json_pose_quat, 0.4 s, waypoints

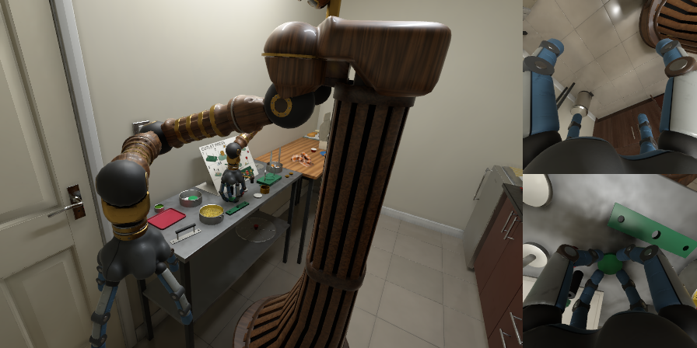R 468 -282 19, 0 0 -100, 66 75 -1, 41, tips 0 -29 178, 30 0 178, 0 32 179, -31 0 179. L 289 587 240, 0 0 -100, 0 -100 0, 195, tips 0 110 179, 110 0 179, 0 -110 179, -110 0 179. Base. Camera -58 900 731, 27 -88 -40, -94 -32 6
{"right": {"position": [0.468, -0.282, 0.019], "rotation": [0.001, -0.353, -0.936, 0.002], "gripper": 0.041, "thumb": [0.000, -0.029, 0.178], "index": [0.030, 0.000, 0.178], "middle": [0.000, 0.032, 0.179], "ring": [-0.031, 0.000, 0.179]}, "left": {"position": [0.289, 0.587, 0.240], "rotation": [0.001, -1.000, 0.000, 0.001], "gripper": 0.195, "thumb": [0.000, 0.110, 0.179], "index": [0.110, 0.000, 0.179], "middle": [0.000, -0.110, 0.179], "ring": [-0.110, 0.000, 0.179]}, "base": [0.000, 0.000, 0.000]}

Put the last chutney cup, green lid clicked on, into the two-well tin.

{"right": {"position": [0.468, -0.282, 0.046], "gripper": 0.027, "thumb": [0.000, -0.019, 0.173], "index": [0.016, 0.000, 0.172], "middle": [0.000, 0.016, 0.172], "ring": [-0.016, 0.000, 0.172]}}
